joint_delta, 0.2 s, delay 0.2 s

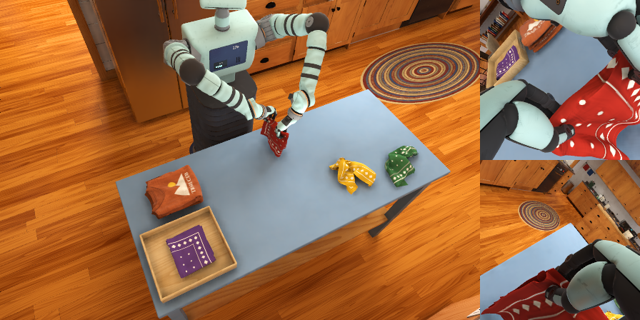R joints 120 33 -122 103 14 22 72, 387 70 996, -3 17 -99, -17 97 17, 1, tips 13 34 103, 18 48 105, 4 48 105. L joints 127 40 -140 96 -11 31 100, 487 88 996, -3 16 -99, -17 97 16, 0, tips 14 -36 103, 18 -49 104, 4 -48 104. Torso joints 279. Base. Camera 1203 -503 2098, -50 27 -82, 43 90 3

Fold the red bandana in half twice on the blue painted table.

R425564533532483492440499t502516493i499489496m500494497 L514420482477508499547500t500486494i499509496m500503499
